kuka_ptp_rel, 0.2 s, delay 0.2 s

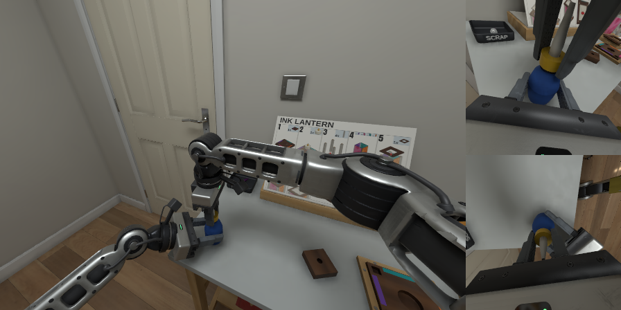R joints 90 -10 -89 67 -91 91 -10, 427 123 103, 0 0 -100, -100 6 0, 30. L joints -2 40 -15 120 -108 41 -35, 429 121 45, 56 -74 -37, -80 -60 -1, 53. Torso joints 333. Base. Camera 130 15 456, 88 15 -46, 17 -99 0

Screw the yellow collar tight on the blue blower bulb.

R: PTP_REL {A1 -0.37, A2 0.14, A3 0.76, A4 0.35, A5 -0.89, A6 0.45, A7 24.15}
R: GRIP(0.0)
L: PTP_REL {A1 0.12, A2 0.05, A3 0.08, A4 0.17, A5 -0.09, A6 0.17, A7 0.31}
L: GRIP(42.6)
SET_torso({t1 -1.5})
